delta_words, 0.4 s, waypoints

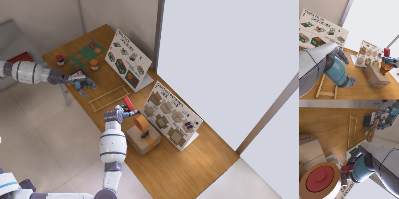R -37 1558 900, 79 48 38, -60 46 65, 18, tips 17 38 153, 29 73 154, 5 80 155. L -329 1605 1072, 64 50 -59, -69 3 -72, 34, tips 22 -20 153, 21 -95 154, 9 -54 93. Base. Camera 1828, 4 84 54, 100 -5 0

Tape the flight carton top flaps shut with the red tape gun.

R left 6 down 2 away 8 tipaway 0 close 15t516534487i500488496m501480491 L right 0 close 1t500500500i500500500m500500500
